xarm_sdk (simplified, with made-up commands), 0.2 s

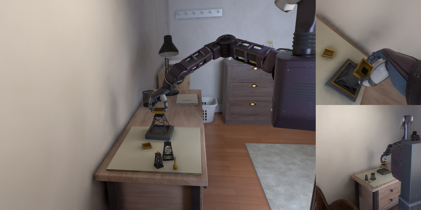R 618 -115 141, 0 0 -100, 98 18 0, 48, tips 13 8 104, 21 69 105, 6 69 105, -8 35 47, -18 35 43. Base. Camera 176 865 529, 39 -86 -32, -92 -40 -5
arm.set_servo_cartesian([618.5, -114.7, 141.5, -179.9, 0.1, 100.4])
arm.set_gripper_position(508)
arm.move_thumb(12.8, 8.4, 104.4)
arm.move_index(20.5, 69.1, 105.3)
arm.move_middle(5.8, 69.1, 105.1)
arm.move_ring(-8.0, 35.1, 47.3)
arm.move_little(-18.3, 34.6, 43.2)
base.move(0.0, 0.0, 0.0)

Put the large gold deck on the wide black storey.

arm.set_servo_cartesian([618.5, -114.5, 140.4, -179.9, 0.1, 100.4])
arm.set_gripper_position(353)
arm.move_thumb(13.8, 27.1, 101.7)
arm.move_index(18.8, 59.5, 104.5)
arm.move_middle(5.4, 59.4, 103.2)
arm.move_ring(-8.1, 34.8, 47.4)
arm.move_little(-18.1, 34.7, 43.3)
